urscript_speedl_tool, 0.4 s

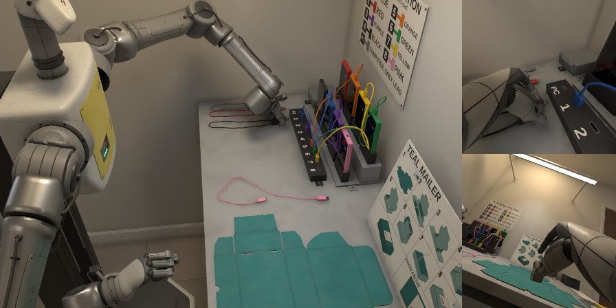R -178 926 661, 82 44 38, 47 -88 2, 9, tips 17 33 122, 18 68 124, 7 47 81, -11 44 71. L 162 1024 1389, 51 86 3, 7 -1 -100, 2, tips 18 -37 120, 19 -64 122, 7 -47 75, -11 -43 67. Base. Camera 1025, -3 65 76, 100 4 0

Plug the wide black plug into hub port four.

speedl(in_tool([0.001, 0.001, 0.003, 0.00, 0.00, 0.00]), a=5) # right
rq_move(233) # right
set_thumb([0.000, 0.000, 0.000]) # right
set_index([0.000, 0.000, 0.000]) # right
set_middle([0.000, 0.000, 0.000]) # right
set_ring([0.000, 0.000, 0.000]) # right
speedl(in_tool([0.033, -0.001, -0.050, 0.00, 0.00, 0.00]), a=5) # left
rq_move(254) # left
set_thumb([0.000, 0.000, 0.000]) # left
set_index([0.001, 0.002, -0.001]) # left
set_middle([0.000, 0.000, -0.007]) # left
set_ring([0.000, -0.003, -0.009]) # left
set_base([0.000, 0.000, 0.000])
